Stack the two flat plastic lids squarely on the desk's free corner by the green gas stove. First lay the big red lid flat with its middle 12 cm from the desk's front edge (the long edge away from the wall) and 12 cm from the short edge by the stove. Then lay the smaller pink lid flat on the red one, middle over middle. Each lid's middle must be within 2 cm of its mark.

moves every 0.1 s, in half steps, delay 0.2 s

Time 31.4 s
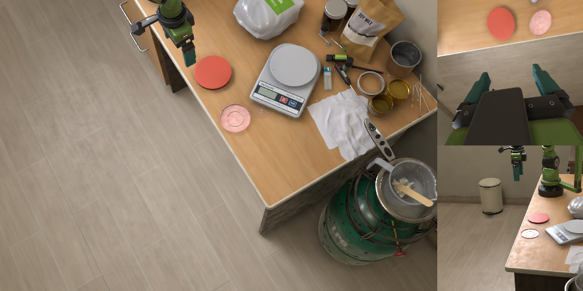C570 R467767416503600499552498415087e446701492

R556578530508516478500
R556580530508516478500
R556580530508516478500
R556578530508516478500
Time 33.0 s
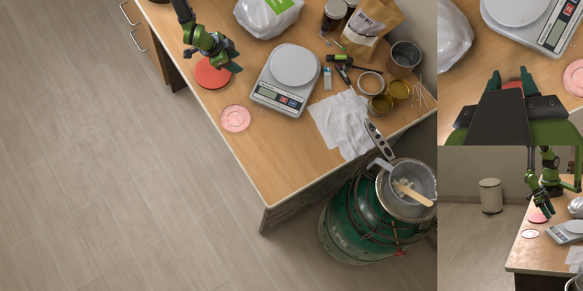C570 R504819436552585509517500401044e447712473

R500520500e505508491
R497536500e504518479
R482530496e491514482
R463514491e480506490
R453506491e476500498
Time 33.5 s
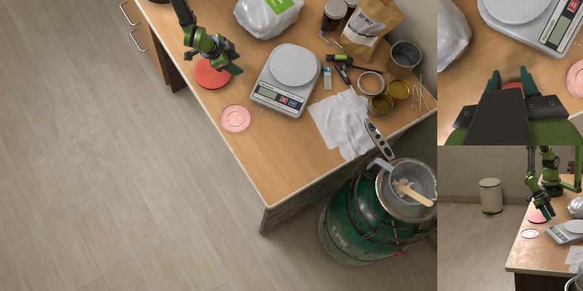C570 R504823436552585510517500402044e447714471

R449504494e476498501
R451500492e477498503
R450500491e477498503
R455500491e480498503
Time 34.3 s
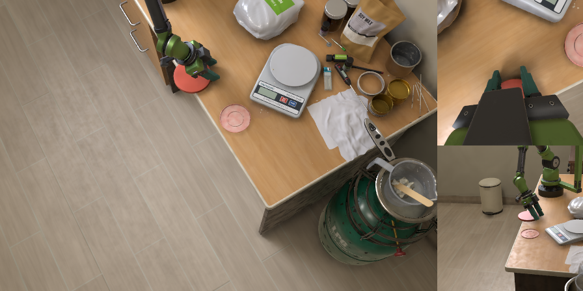C570 R485825432552585509517501401044e438714470

R477464500531516488500
R466478499531518488500
R458490497531518488500
R454498496533516487500
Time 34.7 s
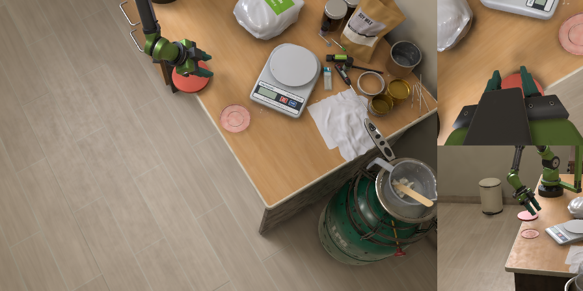C570 R481817432559579518508517402044e435713471

R451500495533516487500
R449500494531516488500
R451500492531516488500
R452500494533518490500
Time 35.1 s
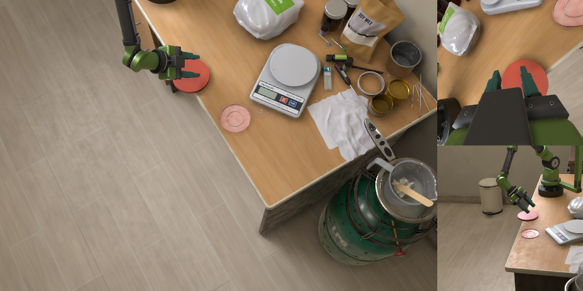C570 R471816431569567528498540408044e428719466

R451500495533518490500
R451500492531516488500
R453500491531516488500
R459502493531516488500
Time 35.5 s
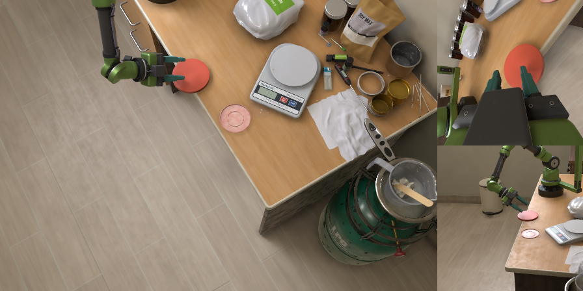C570 R460816430578553533491561422044e420727462

R466506496531518488500
R475510497531518488500e478542484
R482514496531516488500
R492516496531516488500
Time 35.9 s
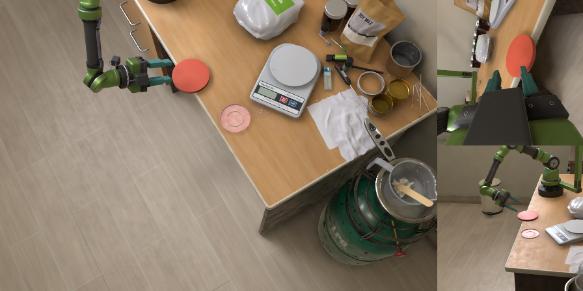C570 R451816429586538533489579440044e412736459

R495520496531518488500
R499522496531518488500
R502522496531516488500
R506522498531516488500
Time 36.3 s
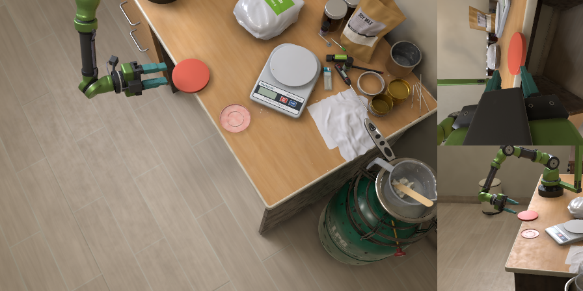C570 R448820428593522529490592462044e408745456

R509522498531516488500
R517518499528516491500
R526512500522512493500
R534508504514508495500
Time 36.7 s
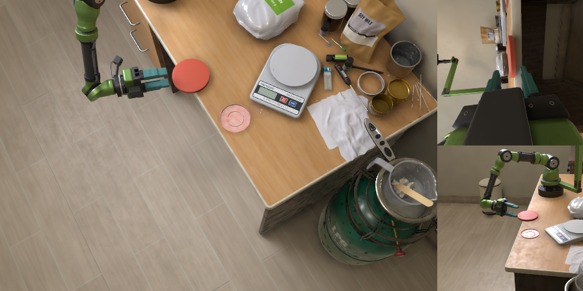C570 R450825427598507521496599486044e405754454

R534502504508506497500
R522500503504502499500e518496491
R511500501503500500500
hold
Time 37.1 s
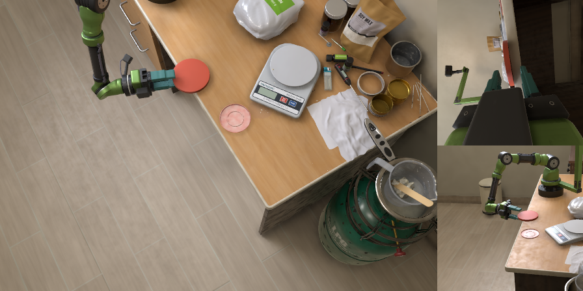C570 R456827428599500514500600499044e407756452

R500500500
hold
hold
R500500500500500500464
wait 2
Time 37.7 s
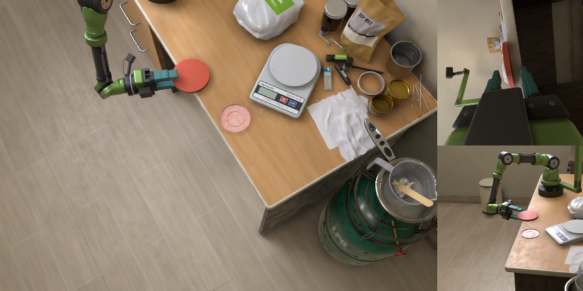C570 R457827428599500514500600500044e409756452

hold
hold
hold
R500496500
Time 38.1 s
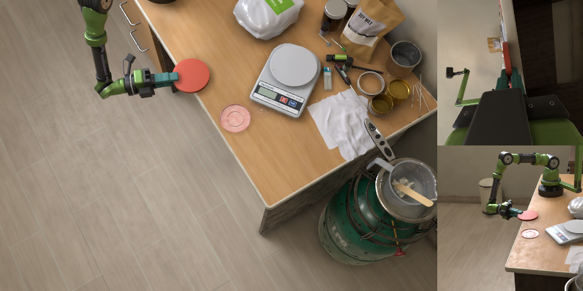C570 R458827428599500514500600500011e409756452

R503474498498502501497
R510446490500504503500
R526432478502506506500
R540434464502510509500
